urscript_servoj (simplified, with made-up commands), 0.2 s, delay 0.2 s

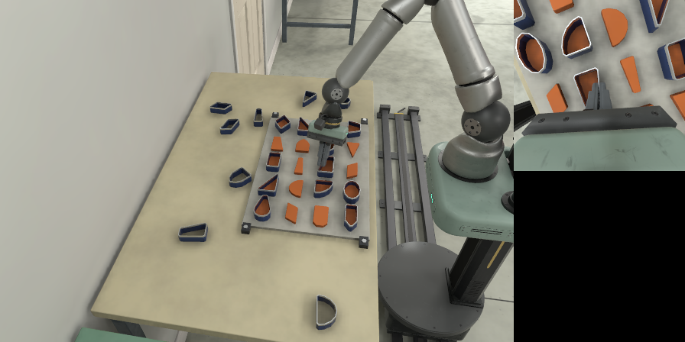R joints 46 34 49 125 -11 27 -69, 467 44 39, 9 34 -94, 97 -25 0, 1. Torso joints 507. Base. Camera 441 1004 915, 17 -70 -69, -98 -19 -5
servoj([0.7957, 0.5938, 0.8595, 2.1773, -0.1894, 0.4791, -1.2020])
rq_move(252)
set_torso([0.507])
set_base([0.000, 0.000, 0.0000])

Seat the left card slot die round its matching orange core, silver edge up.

servoj([0.7939, 0.5957, 0.8571, 2.1781, -0.1908, 0.4754, -1.2014])
rq_move(221)
